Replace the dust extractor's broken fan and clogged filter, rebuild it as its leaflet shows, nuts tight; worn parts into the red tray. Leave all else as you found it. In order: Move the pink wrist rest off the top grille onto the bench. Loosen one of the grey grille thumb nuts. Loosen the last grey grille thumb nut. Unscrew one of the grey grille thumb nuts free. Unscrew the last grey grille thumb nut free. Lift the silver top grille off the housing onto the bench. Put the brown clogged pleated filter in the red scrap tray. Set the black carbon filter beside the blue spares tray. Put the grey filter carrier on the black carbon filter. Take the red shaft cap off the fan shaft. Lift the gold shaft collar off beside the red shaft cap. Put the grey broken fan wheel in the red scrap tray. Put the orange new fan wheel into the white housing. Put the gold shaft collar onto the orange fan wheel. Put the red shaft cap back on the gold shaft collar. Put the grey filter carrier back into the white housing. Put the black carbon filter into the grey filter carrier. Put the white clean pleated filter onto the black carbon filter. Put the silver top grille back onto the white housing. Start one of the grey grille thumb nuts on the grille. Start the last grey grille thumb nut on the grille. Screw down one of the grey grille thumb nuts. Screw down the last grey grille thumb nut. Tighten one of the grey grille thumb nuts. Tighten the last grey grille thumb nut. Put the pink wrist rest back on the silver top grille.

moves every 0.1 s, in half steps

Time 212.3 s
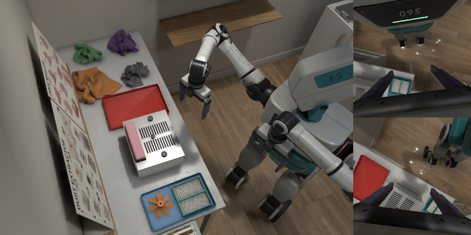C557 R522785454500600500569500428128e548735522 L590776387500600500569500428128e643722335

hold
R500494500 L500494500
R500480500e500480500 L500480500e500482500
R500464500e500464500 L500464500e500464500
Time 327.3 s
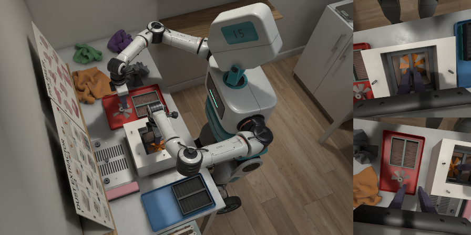C557 R439807474500600500535500406041e477749538 L481827434500600500534500406011e513743367

L500512500
L500510500e497500506
L500510500e497500506
Le500500500
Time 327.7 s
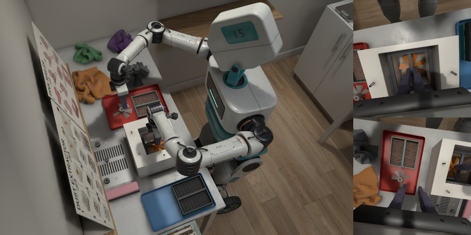C557 R439807474500600500535500406041e477748538 L481829434500600500534500406011e512744368

hold
hold
L500502500500500500519
hold
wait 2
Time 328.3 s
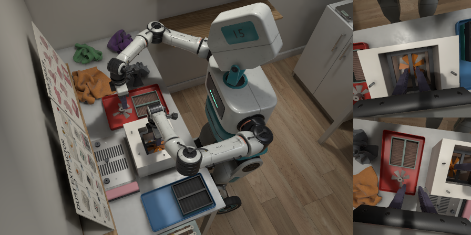C557 R439807474500600500535500406041e477748538 L481830434500600500535500406030e512744368

hold
R500500500 L500500500
L500498500
L500482500
L500462500
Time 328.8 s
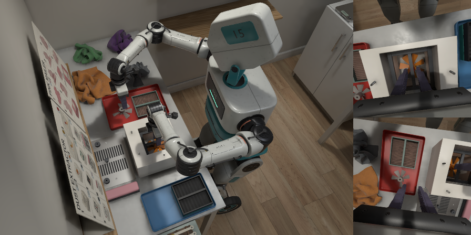C557 R439807474500600500535500406041e477748538 L481827434500600500535500406030e513743368

L500438500
L501422496
L513424480
L530438456
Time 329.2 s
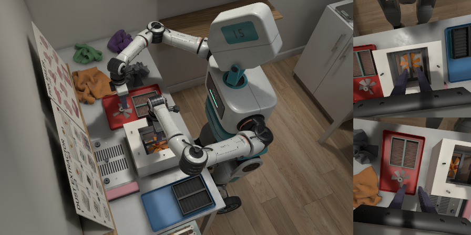C557 R439807474500600500535500406041e477748538 L483811431500600500534500406030e516736365

L543464435
L551488420498498500500e554488427
L556500417e563494424
L556502417e569504425
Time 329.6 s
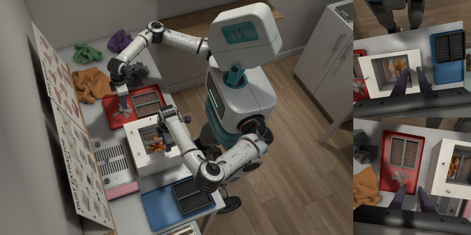C557 R439807474500600500535500406041e477748538 L495808413499600500535500406030e528733349

L556502415e575510427
L556500415e582512431
L556500415500498498500e587518439
L556502415e594522444
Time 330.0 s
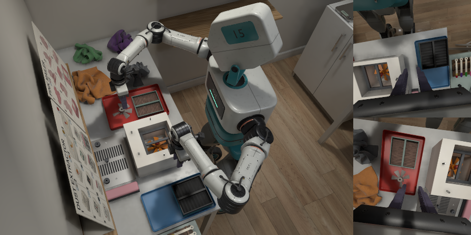C557 R439807474500600500535500406041e477748538 L507808394499600501536501407030e547736333

L556508415
L554516417
L551534424
L543554433498498498500
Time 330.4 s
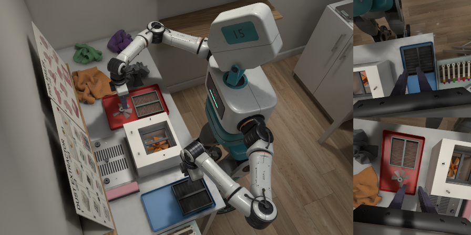C557 R439807474500600500535500406041e477749538 L518813377499600501536501407030e570745323

L531572452
L520580468
L510568483
L503546494
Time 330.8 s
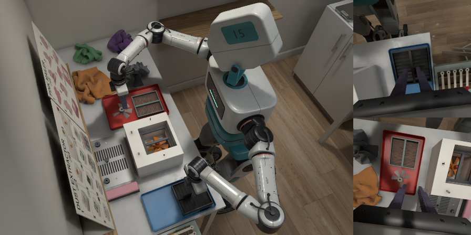C557 R439807474500600500535500406041e477748538 L522829371500600500537500407030e579753322

L500524500
L500508500
hold
hold
L500516500
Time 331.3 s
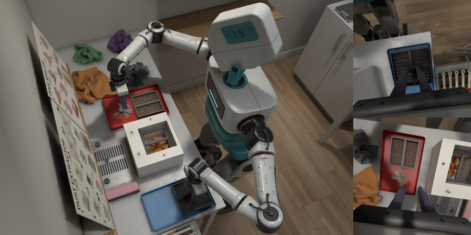C557 R439807474500600500535500406041e477748538 L522831371500600500537500407030e579753322

L502534500e492500503
L500538500
L498530500
L500516500
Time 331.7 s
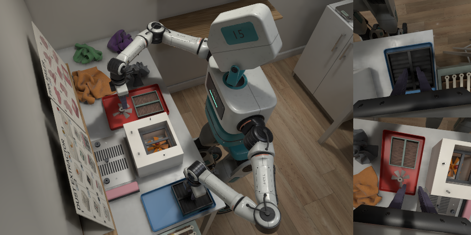C557 R439807474500600500535500406041e477749538 L522838371500600500537500407030e577754322

hold
L500500500
L500500500500500500470
hold
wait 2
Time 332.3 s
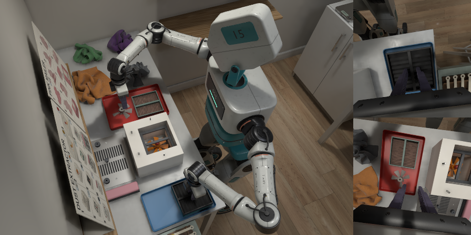C557 R439807474500600500535500406041e477749538 L522839371500600500537500407027e577754322

hold
hold
hold
hold
L500480500
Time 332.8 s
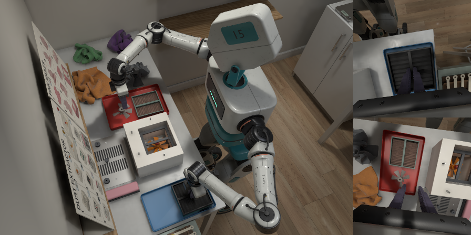C557 R439807474500600500535500406041e477749538 L522838371500600500537500407009e577754322

L500456502
L500434502
L497418504
L492410513
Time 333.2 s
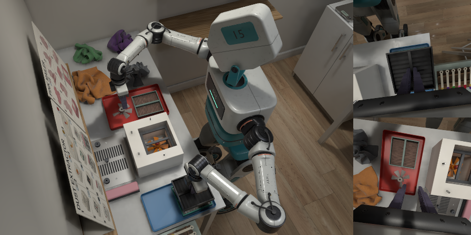C557 R439807474500600500535500406041e477749538 L522822371499600500537500407009e579752322

L484412526
L470424542500502498500
L460440559e418446521
L452462572
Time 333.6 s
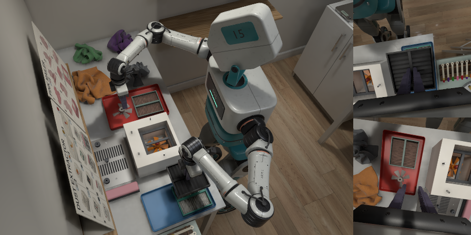C557 R439807474500600500535500406041e477749538 L515807382501600500536500407009e567742325

L449482578
L449494580500502502500
L444498581e410472552
L444500581e415476559
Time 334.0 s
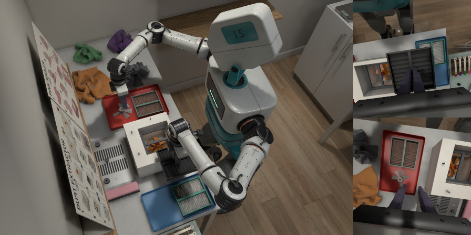C557 R439807474500600500535500406041e477748538 L503806400500600499535499406009e545734335

L446500581e421484562
L446500581e427490565
L444500581e432494569
L444500581502502500500e440496572
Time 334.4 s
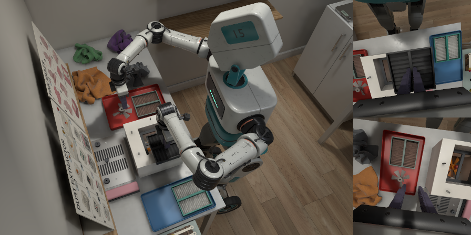C557 R439807474500600500535500406041e477748538 L491806419501600499535499406009e527732351

L447502579
L452512570
L460524555
L475534533
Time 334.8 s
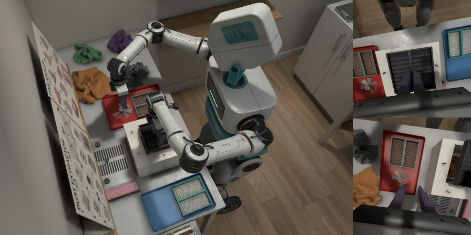C557 R439807474500600500535500406041e477749538 L482809433501600500534499406009e516733366

L490534513
L498520502
hold
hold
L500502498
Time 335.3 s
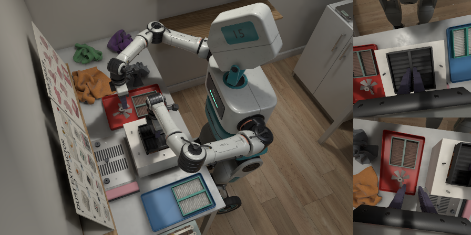C557 R439807474500600500535500406041e477749538 L481813434500600500535500406009e515736368

L500506498
L500508500
L500510500
L500510500
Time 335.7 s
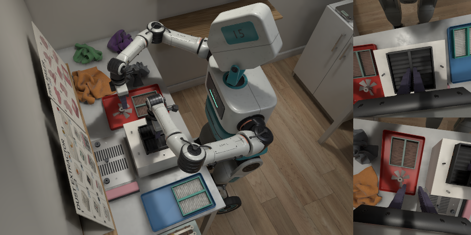C557 R439807474500600500535500406041e477749538 L481815434500600500535500406009e514737368

L500510500500500502500
L500510500
L500510500
L498510500
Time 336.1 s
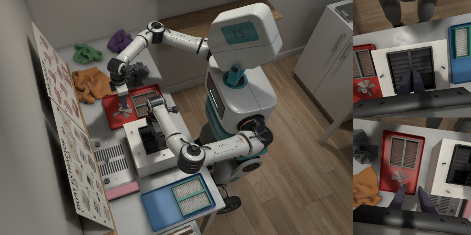C557 R439807474500600500535500406041e477749538 L481817434500600500535500406009e514738367

L498510500
L500510500
L500510500
L500512500
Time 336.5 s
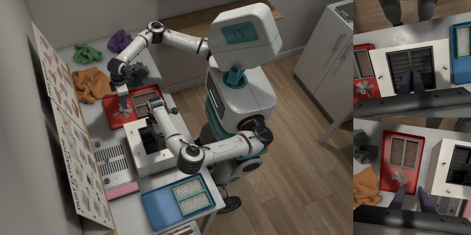C557 R439807474500600500535500406041e477749538 L481820434500600500535500406009e514739367

L500512500
L500510500
L500510500
L500510500
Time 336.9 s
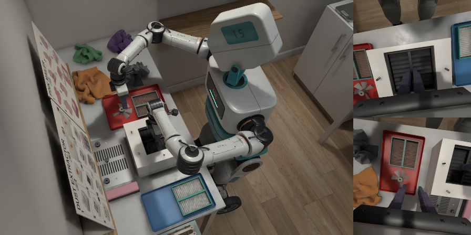C557 R439807474500600500535500406041e477749538 L481823434500600500535500406009e513740368

L500510500
L500510500
L500510500
L500510500
